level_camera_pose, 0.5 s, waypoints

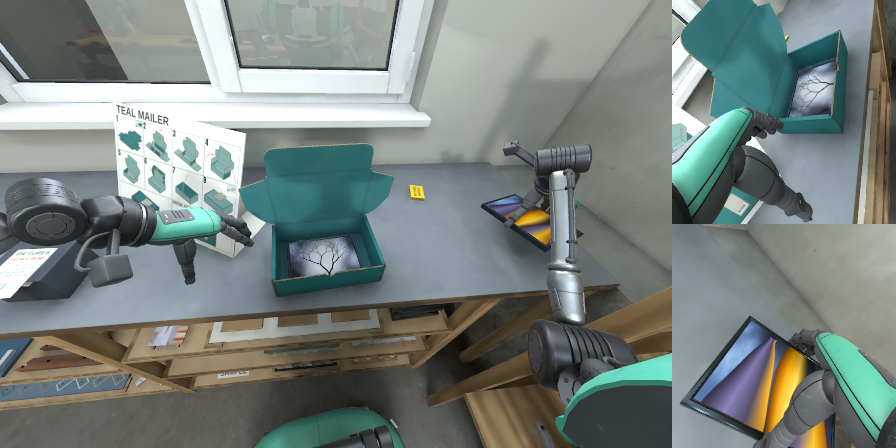R 513 391 421, 3 100 0, 92 -2 38, 96, tips 15 -24 117, 21 117 118, 4 116 120, -12 117 116, -28 108 100. L -206 356 250, 5 100 6, -70 7 -71, 96, tips 15 12 123, 21 -105 124, 4 -106 125, -12 -107 121, -29 -104 102. Base. Head -12 36. Camera 1259, 2 72 70, 100 -3 0
R628598355503600500592498538096t500500500i500500500m500500500r500500500l500500500 L448589312505600506430507429096t500500500i500500500m500500500r500500500l500500500 B500500500 E500500

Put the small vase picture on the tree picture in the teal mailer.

R605595350501600500571500570096t497515504i499484506m501490502r500495502 L448589313505600505430507429096i500499500
